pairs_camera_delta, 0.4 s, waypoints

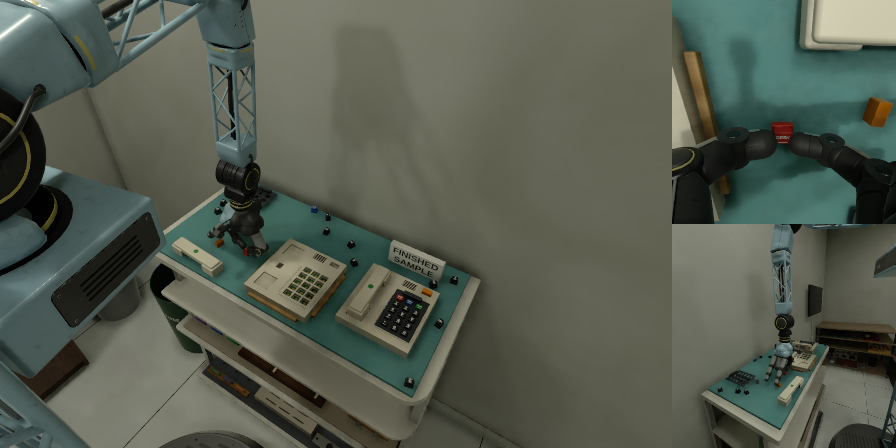R -262 74 1180, -8 71 70, -80 -46 38, 10, tips 0 -19 158, 30 117 163, 0 14 160, -30 117 163. Base. Camera 896, 3 -74 -68

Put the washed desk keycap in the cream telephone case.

position x=+42 y=-4 z=-27 rotation rx=-1.4 ry=+29.3 rz=+27.0 grip=-4 thumb thumb_x=+0 thumb_y=+2 thumb_z=-1 index index_x=+0 index_y=+2 index_z=-2 middle middle_x=+0 middle_y=-2 middle_z=-1 ring ring_x=+0 ring_y=+2 ring_z=-2 | base forward=+0 left=+0 turn_left=+0.0
